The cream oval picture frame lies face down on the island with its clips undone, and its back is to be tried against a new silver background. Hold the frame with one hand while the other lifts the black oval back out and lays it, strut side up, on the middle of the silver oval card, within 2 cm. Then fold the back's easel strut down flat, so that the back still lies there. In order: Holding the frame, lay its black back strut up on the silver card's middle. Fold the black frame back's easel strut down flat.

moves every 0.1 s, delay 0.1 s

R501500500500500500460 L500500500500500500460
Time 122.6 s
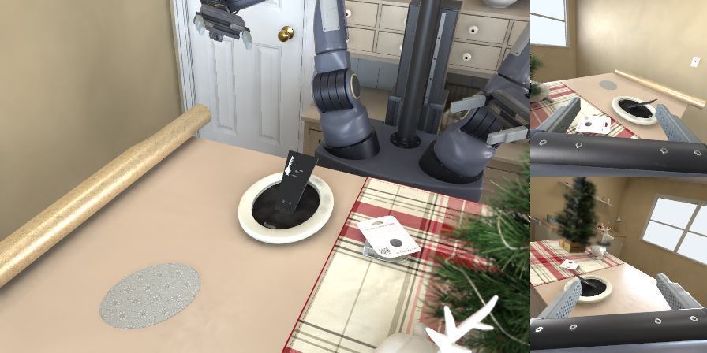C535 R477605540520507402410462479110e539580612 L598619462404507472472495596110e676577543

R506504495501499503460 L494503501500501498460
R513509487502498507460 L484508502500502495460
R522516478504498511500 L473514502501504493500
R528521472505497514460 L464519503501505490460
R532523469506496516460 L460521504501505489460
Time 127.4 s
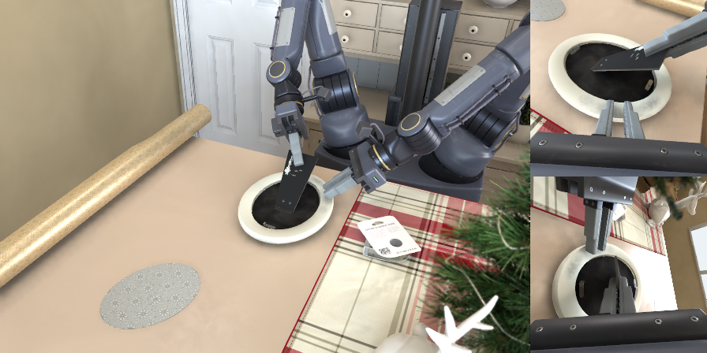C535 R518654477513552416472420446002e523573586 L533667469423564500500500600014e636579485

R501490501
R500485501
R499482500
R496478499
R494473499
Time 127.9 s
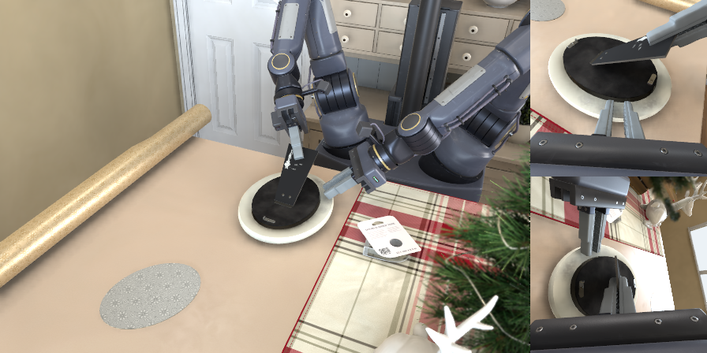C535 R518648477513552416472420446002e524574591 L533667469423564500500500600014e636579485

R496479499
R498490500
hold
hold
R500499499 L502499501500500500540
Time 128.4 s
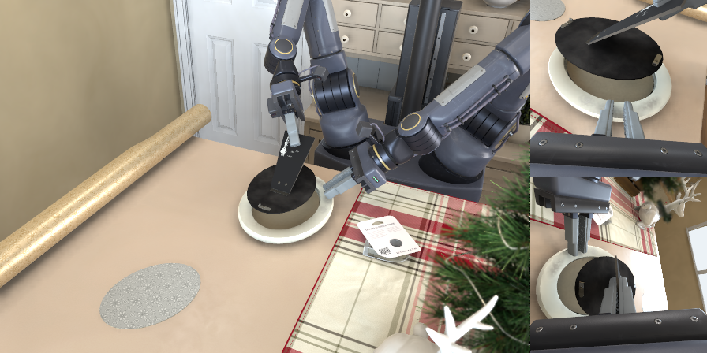C535 R516641477513552416472420446002e526574593 L533667469423564500500500600014e636579485

R492499490499502500500 L504485501500500500540
R482498479499504500500 L509469501500500500540
R473498469500506501500 L520460502500500499540
R468498462500507501500 L532461501500500499540
R466499459500508500500 L540465500500500500540
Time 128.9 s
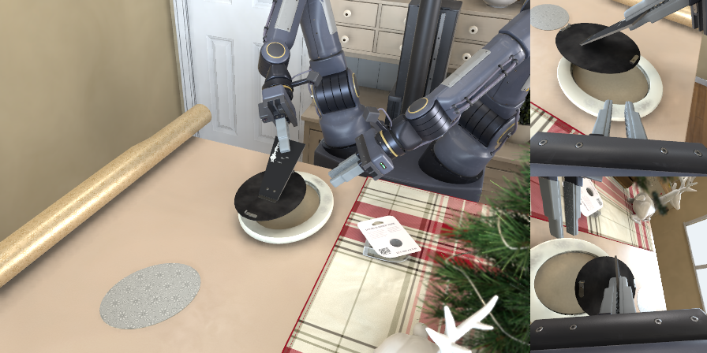C535 R507641466507552415469420448002e522572579 L538654470423564500500500600033e644572500

R465499459499509500500 L543469501500500500540
R465499459499509500500 L539474501500500500540
R465500460499508500500 L530480501500500500540
R464501459500507501500 L517488501500500500535
R464501460500506501500 L506496501
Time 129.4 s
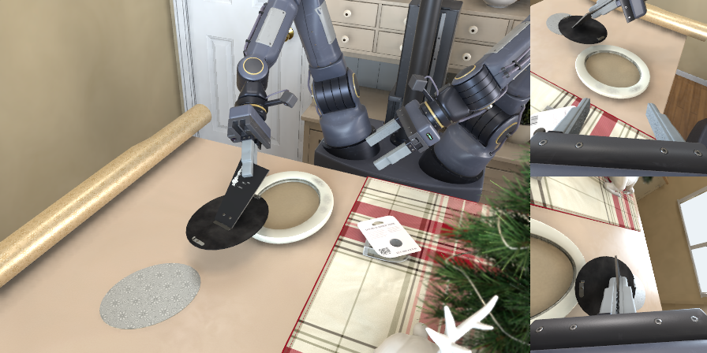C535 R487642444495552415462420453002e518575555 L557640469423564500500500600097e661572512

R464501459499506500500
R465503460499507500500
R466504461499507500500
R467505461500507501500
R471511468500507501500
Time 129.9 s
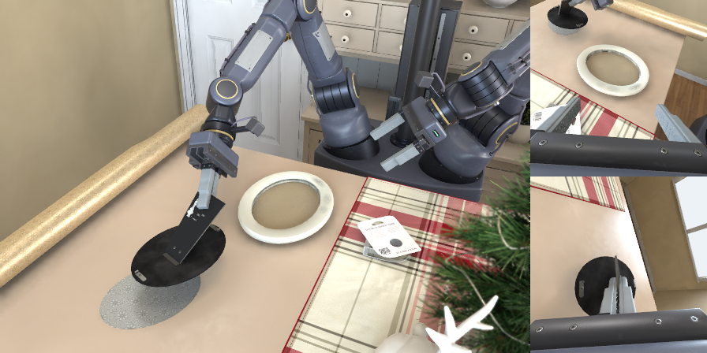C535 R468644422485552416457420458002e515585530 L558640469423564500500500600110e662572512

R479517476499505500500
R488522488e492518482
R496523497e491512492
R500519501
R500512502
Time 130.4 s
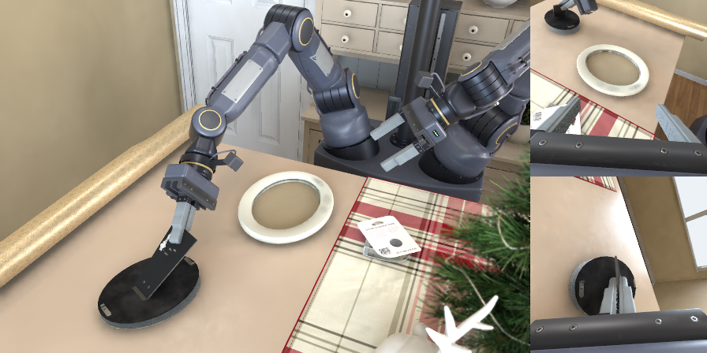C535 R460655413481552417454420461002e511593522 L558640469423564500500500600110e662572512

hold
hold
R501499501
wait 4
L501499502
hold
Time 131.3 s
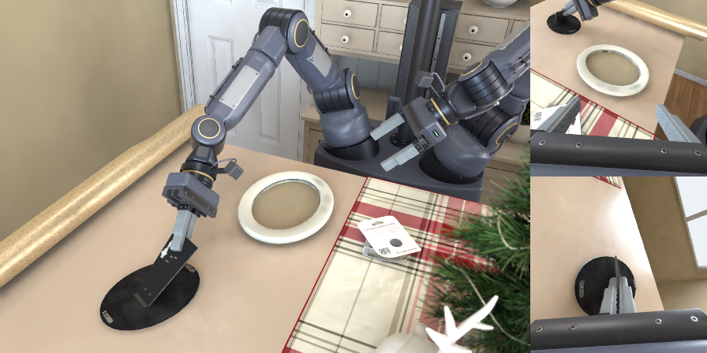C535 R460657413481552417454420461002e510594522 L558640469423564500500500600110e662572512

hold
hold
R501499501500500500520
hold
hold
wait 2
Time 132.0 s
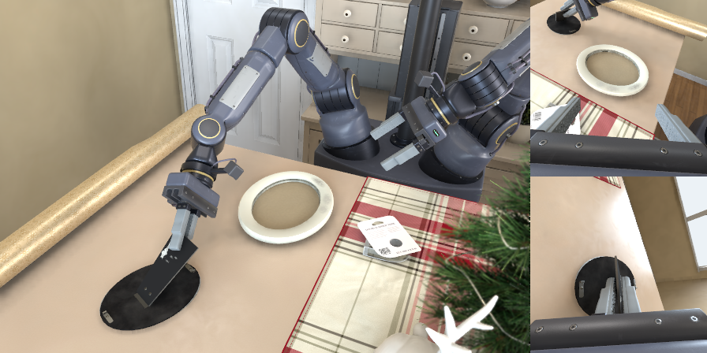C535 R460657413481552417454420461022e510593522 L558640470423564500500500600110e662572512

hold
R501496506
R504490515
R505485523
R506482527
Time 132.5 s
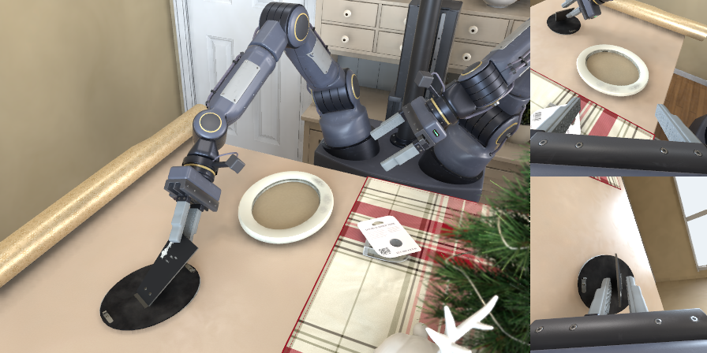C535 R461653419481552417454420461022e511589527 L558640470423564500500500600110e662572512

R503479522501502498500
R496475510504504494500
R491478496506506490500
R490486485507508488500
R491498477508509487500
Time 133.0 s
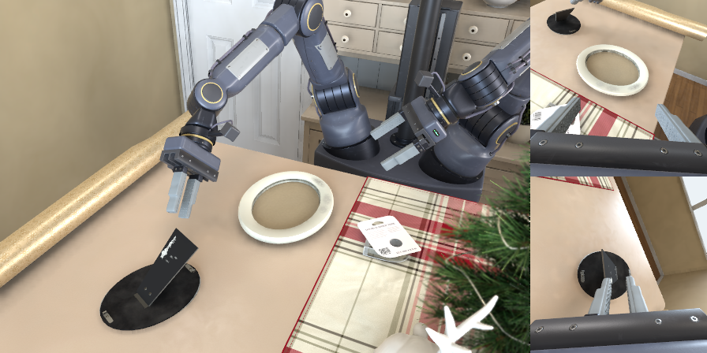C535 R459643421481561423441430460022e520587524 L558640470423564500500500600110e662572512

R495510473508510487500
R499518475507509488500
R501520482505506491500
R503520491502504495500
R505520501
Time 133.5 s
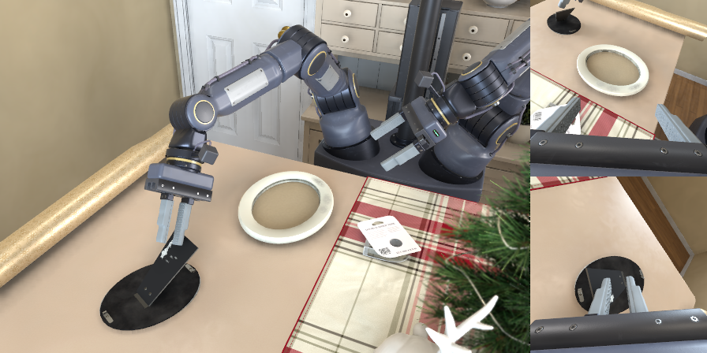C535 R457652410484572433424447461022e519602508 L558640470423564500500500600110e662572512

R508521505
R506521506500500500500
R504522505 L500499501
R503520504
R502516503
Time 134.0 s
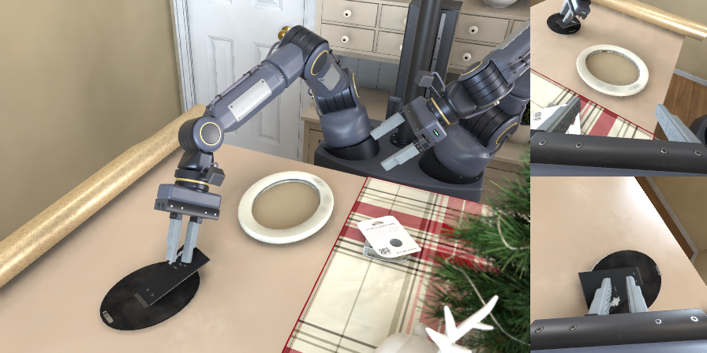C535 R460664412484572433424447462022e520601508 L558640470423564500500500600110e662572512

R501511501
R500507501
hold
hold
hold
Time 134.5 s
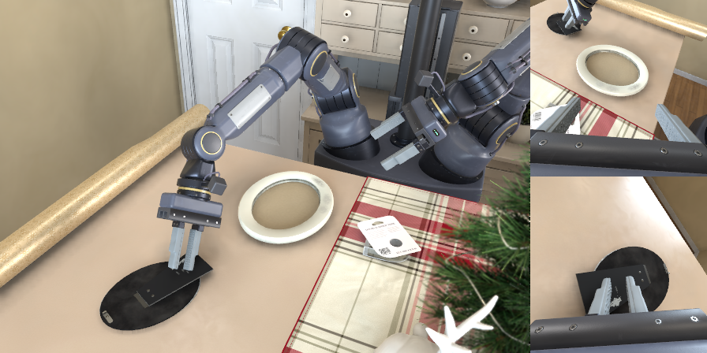C535 R460667412484572432424447462021e519602508 L558640470423564500500500600110e662572512

R501489503500500500540
R501476505500500500540
R503465511500500500540
R504462517500500500540
R506463524500500500540e512476518
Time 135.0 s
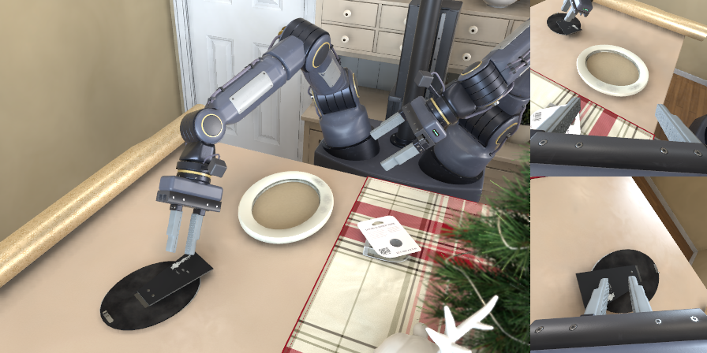C535 R461655416484572432424447462043e522595513 L558640470423564500500500600110e662572512

R507468527500500500540
R506474523500500500540
R504480519500500500540
R502490511500500500537
R501496504
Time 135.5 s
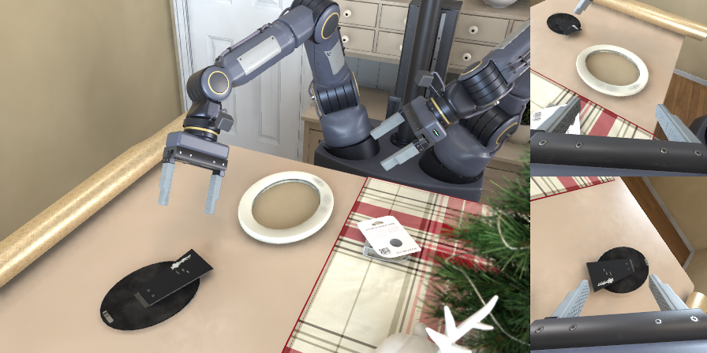C535 R464642427484572432424447462101e526585522 L558640470423564500500500600110e662572512

hold
hold
hold
hold
hold
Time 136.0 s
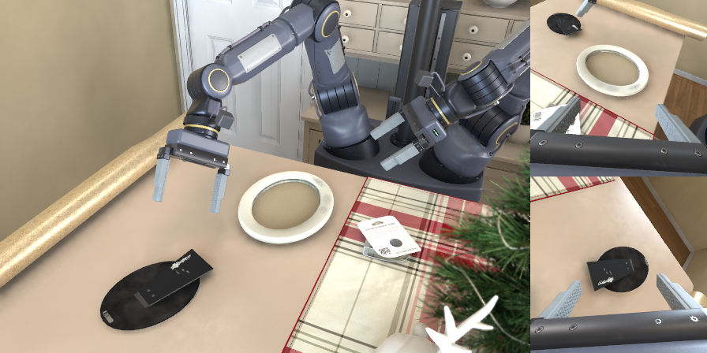C535 R464642427484572432424447462110e526585522 L558640470423564500500500600110e662572512

hold
hold
hold
hold
hold
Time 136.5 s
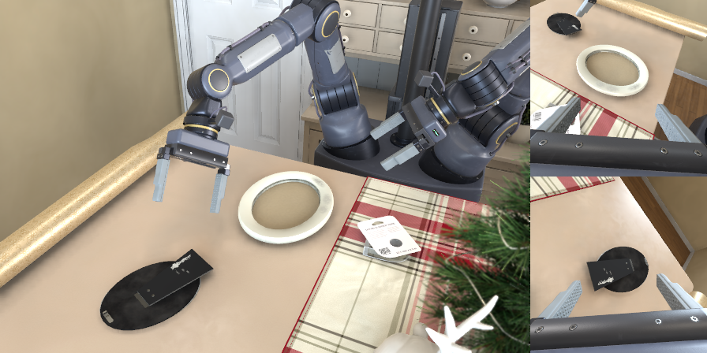C535 R464642427484572432424447462110e526585522 L558640470423564500500500600110e662572512

done
